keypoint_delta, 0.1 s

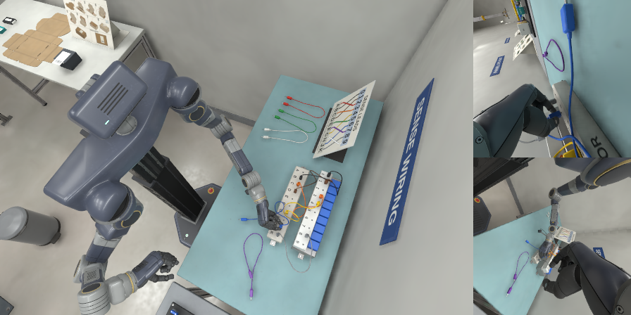R -310 874 39, 55 82 -16, 27 0 96, 14, tips 15 26 124, 15 68 125, 6 43 74, -10 40 66, -22 39 59. L 51 1161 224, 81 45 -38, 44 -3 90, 0, tips 15 -37 123, 16 -58 126, 7 -45 63, -10 -43 56, -22 -42 51. Base. Camera 1222, -11 89 44, 99 12 0

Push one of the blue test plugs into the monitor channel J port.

R501500500501500504499500496t500500500i500500500m500500500r500500500l500500500 L504513504500502502500502502t507466482i508538478m500500500r500500500l501501500 B500500500
